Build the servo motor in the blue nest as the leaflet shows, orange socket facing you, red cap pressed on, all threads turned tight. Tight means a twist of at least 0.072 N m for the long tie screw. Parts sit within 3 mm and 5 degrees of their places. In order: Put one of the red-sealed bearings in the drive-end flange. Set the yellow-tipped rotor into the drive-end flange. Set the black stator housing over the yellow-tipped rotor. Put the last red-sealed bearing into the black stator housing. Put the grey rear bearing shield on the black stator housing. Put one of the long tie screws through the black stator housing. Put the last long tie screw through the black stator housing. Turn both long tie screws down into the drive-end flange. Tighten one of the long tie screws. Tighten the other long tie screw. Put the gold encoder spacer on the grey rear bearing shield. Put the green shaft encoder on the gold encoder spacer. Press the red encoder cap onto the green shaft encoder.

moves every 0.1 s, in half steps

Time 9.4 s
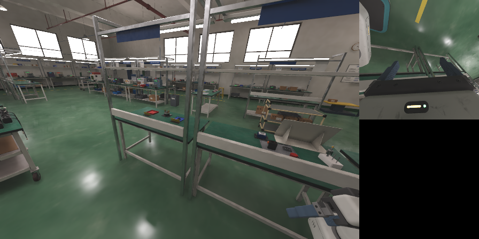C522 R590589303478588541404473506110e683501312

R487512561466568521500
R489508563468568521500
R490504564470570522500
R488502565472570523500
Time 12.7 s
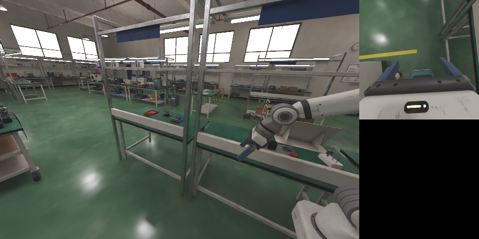C522 R575586369463590522552500586110e670501310

B533500502
B535500503
B538500503
B540500504
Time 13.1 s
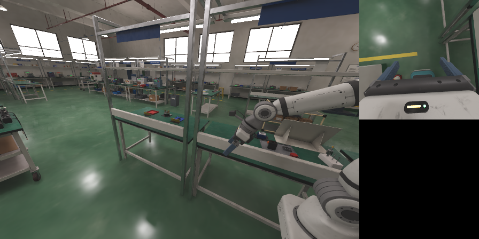C522 R561586377463590522552500586110e658501318

B542501504
B544501505
B547501505
B549501505
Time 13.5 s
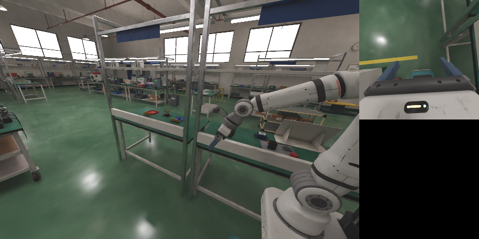C522 R544586387463590522552500586110e641501328

B550501505
B551501505
B553501505
B554502505
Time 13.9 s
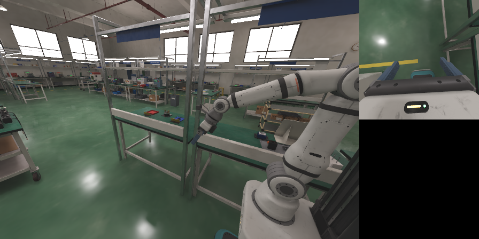C522 R525586397463590522551500586110e622501339

B555501504
B556501502
B558501501
B558501502
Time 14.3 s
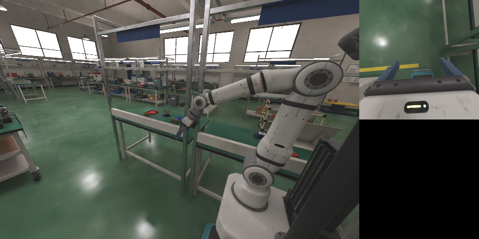C522 R504586409463590522550500586110e602501351

B558501501
B559501501
B560501500
B560501500
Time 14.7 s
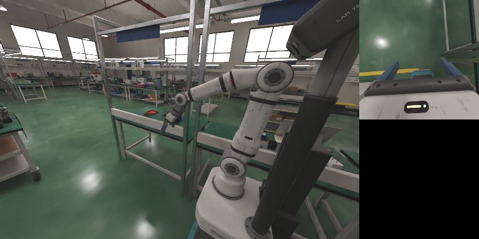C522 R484586420463590522550500587110e580501364

B559501500
B559501500
B559501500
B558501500
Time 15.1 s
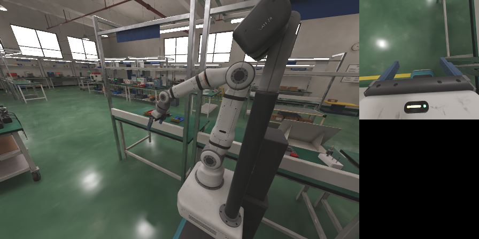C522 R461586432462590521549500587110e557501377

B557501500
B557501499
B556501499
B555501499
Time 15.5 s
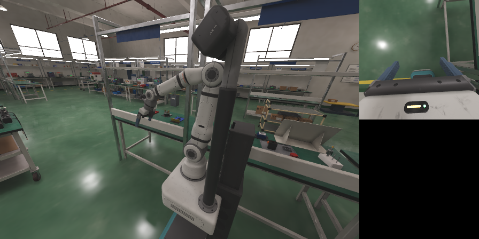C522 R440586444462590521549500587110e536501389

B553501500
B552501500
B550501499
B549501499
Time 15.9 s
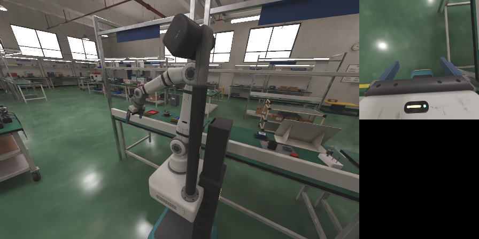C522 R417586456462590521548500587110e517501400

B547501499
B545501498
B543500497
B541500497
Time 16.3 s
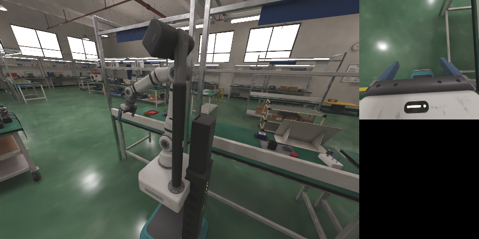C522 R400586465462590521548500588110e499501410

B539500497
B536500497
B534500498
B531500498
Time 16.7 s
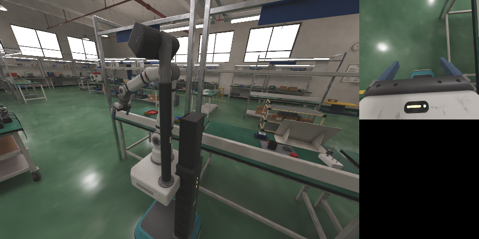C522 R387586471462590521548500588110e486501417

B529500498
B526500498
B523500498
B520500499
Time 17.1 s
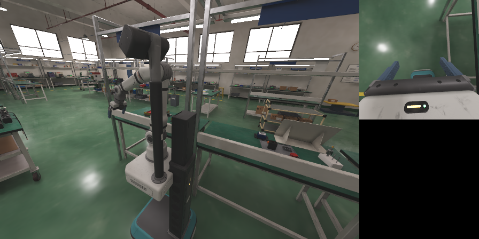C522 R376586478462590521548500588110e476501423

B518500499
B515500499
B511500499
B508500499
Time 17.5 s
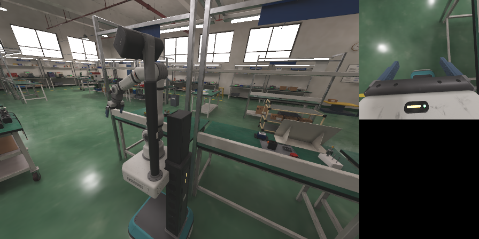C522 R370586481462590521548500588110e470501426

B506500499
hold
B502500499
B503500499
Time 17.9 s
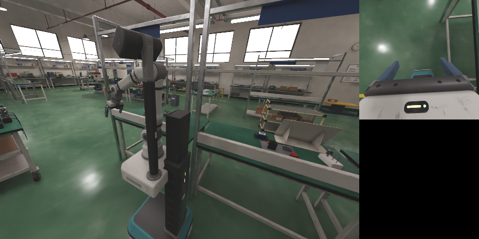C522 R369586482462590521548500588110e468501427

B506500499
B510500500
B513500500
B515500500
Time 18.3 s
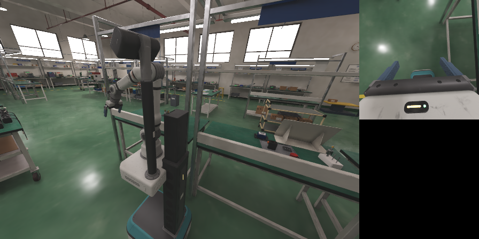C522 R366586483462590521548500588110e465501429

B518500500
B522500501
B525500501
B527500502
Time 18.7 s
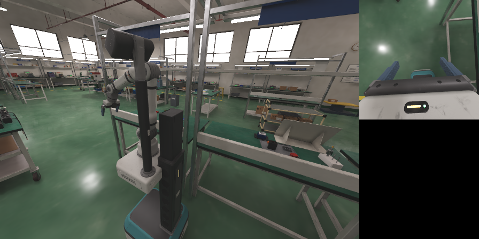C522 R358586487462590521548500588110e457501433

B530500502
B533500502
B535500502
B538500503
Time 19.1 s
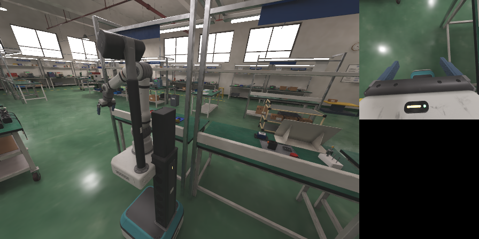C522 R347586493462590521548500588110e445501440

B540500503
B542500502
B544500502
B547500503
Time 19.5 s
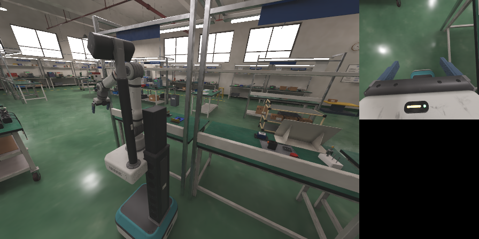C522 R331586501462590520547500588110e429501448

B548500503
B550500503
B552500503
B553500503
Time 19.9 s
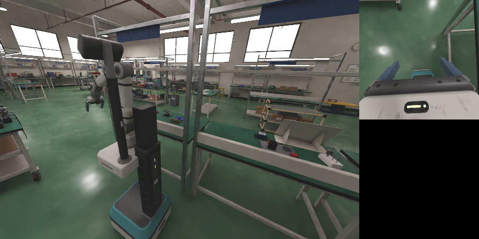C522 R310586512462590520547500588110e410501458

B554500503
B555500503
B557500502
B558500502
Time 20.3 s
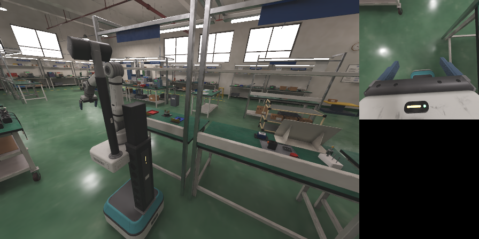C522 R288586522462590520546500589110e389501469

B558500503
B558500503
B559500503
B559500503
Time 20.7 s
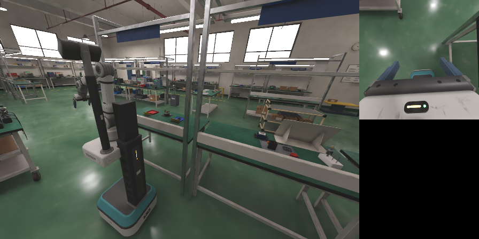C522 R266586533462590520546500589110e366501481

B559500503
B559500503
B559500502
B558500502
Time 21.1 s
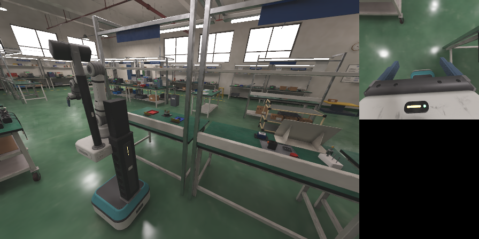C522 R242586545462590519545500589110e344501493

B558500502
B557500503
B556500503
B555501503
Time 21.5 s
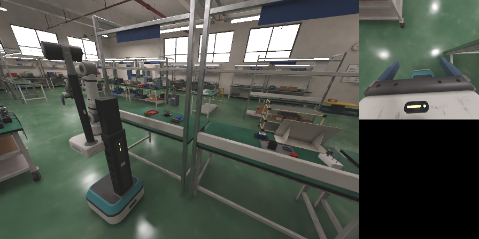C522 R223586554462590519545500589110e322501504

B554501502
B552501501
B551501500
B550501500
